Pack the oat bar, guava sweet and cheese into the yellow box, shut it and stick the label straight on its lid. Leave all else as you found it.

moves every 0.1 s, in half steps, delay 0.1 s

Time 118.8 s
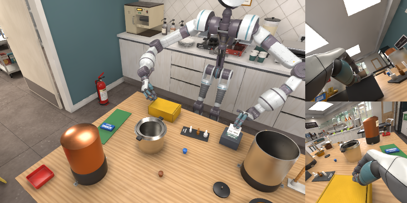C536 R503711560564567461448499414000t521550653i530565655m506566654e507660714 L645720491433539437523592533000t522452653i530435653m506436654e769650558

L496440517i500503499m500503499
Rt500503499 L480446519t500492498
L457456528
L437468541498498500500e483512490
L414482554e462538487
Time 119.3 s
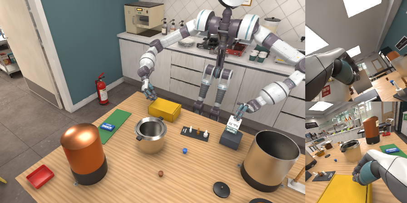C536 R503711560564567461448500414000t521551653i530566655m506566654e507661714 L637707498434540436523592533000t522452653i530434654m506436654e771646557

L399490562498498502500e450556487
L392498567498498502500e438566488
L392498567
L392496567498498502500
L392500567e421570497
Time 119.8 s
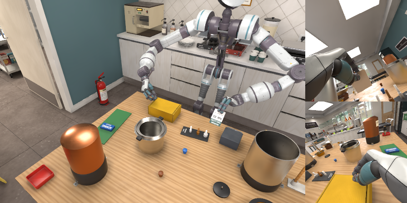C536 R503711560564567461448499414000t521551653i530566655m506566654e507661714 L610706515435538434521592532000t522452653i530434654m506436654e755663555

L392500567498498500500e415568497
L392494565498498500500e409566502
L392498567498498500500e406566509
L392498567498498502500e401564511
L394498567e397562516
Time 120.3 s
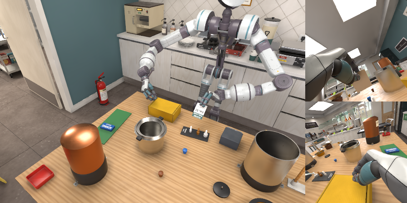C536 R503711560564567461448500414000t521551653i530566655m506566654e507661714 L585705531436537432520593531000t522452653i530434654m506436654e731680556

L392498569498498500500e396558520
L392496567498498500500i500505498e392552525
L392496569e389546529
L394498567500498502500e390542535
L394500567498498502500e388538539
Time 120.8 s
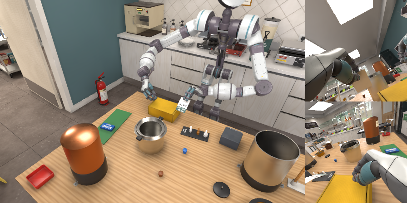C536 R503711560564567461448500414000t521551653i530566655m506566654e507661714 L557705548437535431519593530000t522452653i530435653m506436654e703694564

L396500564498498500500e390532541
L403504559498498500500e397524542
L417512545e412518538
L436524531e432512533
L460540515502500500500e457510526
